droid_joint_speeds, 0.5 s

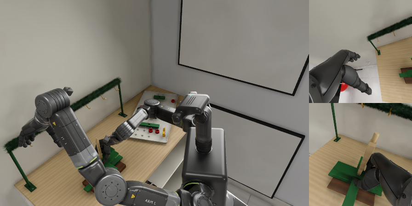R joints 92 28 -75 110 49 -90 107, 536 -25 147, 15 38 -91, 92 -38 -1, 22, tips 16 21 124, 16 72 126, 6 44 73, -10 39 64, -22 39 59. L joints 125 15 -47 43 52 -110 18, 594 203 479, 0 0 -100, -100 0 0, 96, tips 15 12 123, 21 -106 124, 4 -106 125, -13 -107 122, -28 -104 102. Torso joints 216. Base. Camera 90 654 1031, 18 -79 -58, -98 -21 -2

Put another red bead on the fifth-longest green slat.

[0.05, 0.28, 0.15, 0.21, 0.19, 0.01, -0.18, 0.77, 0.000, 0.000, 0.000, -0.002, 0.002, 0.000, 0.000, 0.000, 0.000, 0.000, 0.001, 0.002, 0.000, 0.000, 0.000, 0.00, 0.00, 0.00, 0.00, 0.00, 0.00, 0.00, 0.00, 0.000, 0.000, 0.000, 0.000, 0.000, 0.000, 0.000, 0.000, 0.000, 0.000, 0.000, 0.000, 0.000, 0.000, 0.000, 0.000, 0.000, 0.000, 0.000]
